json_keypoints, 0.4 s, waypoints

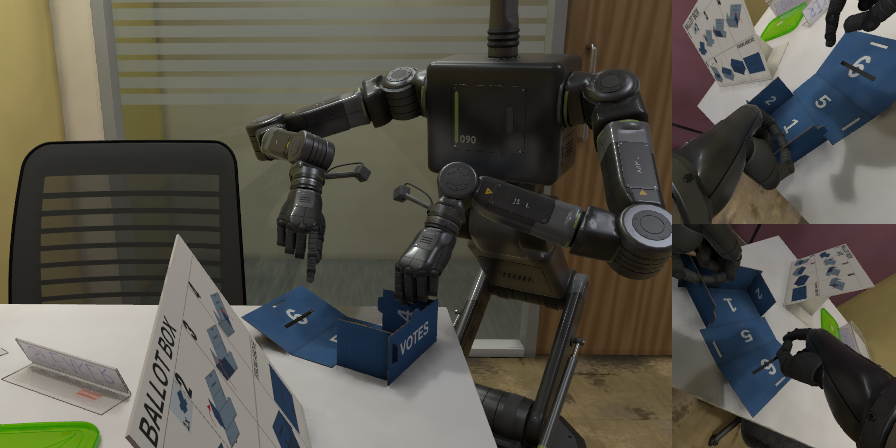R 484 -181 105, 10 -6 -99, 84 54 5, 0, tips 34 79 94, 29 111 121, 5 40 66, -9 37 62, -22 37 55. L 450 19 61, 0 -4 -100, -100 6 0, 0, tips 17 -34 107, 20 -47 105, 6 -45 63, -10 -43 56, -22 -42 51. Base. Camera 1323 461 483, -79 -54 -27, -56 83 0
{"right": {"points": [471.9, -173.6, 224.3, 475.8, -186.4, 104.6, 492.6, -175.7, 105.7], "thumb": [33.6, 79.4, 94.0], "index": [29.0, 110.6, 121.3], "middle": [5.3, 39.6, 66.3], "ring": [-9.4, 36.9, 61.9], "little": [-21.9, 37.1, 55.1]}, "left": {"points": [449.5, 23.5, 181.0, 439.7, 19.2, 61.1, 459.7, 18.0, 61.2], "thumb": [17.3, -33.5, 106.8], "index": [20.2, -46.9, 105.0], "middle": [6.5, -44.6, 63.2], "ring": [-10.2, -42.8, 55.8], "little": [-22.1, -42.1, 50.8]}, "base": [0.0, 0.0, 0.000]}

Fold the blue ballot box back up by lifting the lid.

{"right": {"points": [419.1, -210.4, 206.7, 434.1, -208.5, 87.3, 451.7, -199.9, 91.3], "thumb": [32.4, 78.2, 94.2], "index": [29.0, 109.6, 121.3], "middle": [5.4, 40.1, 64.2], "ring": [-9.6, 37.6, 58.6], "little": [-21.5, 37.2, 54.8]}, "left": {"points": [449.8, 22.8, 171.4, 439.3, 19.0, 51.5, 459.2, 17.9, 51.4], "thumb": [19.2, -46.4, 98.3], "index": [23.4, -32.8, 95.3], "middle": [6.5, -44.6, 63.1], "ring": [-10.6, -42.3, 55.6], "little": [-21.7, -42.1, 50.7]}}
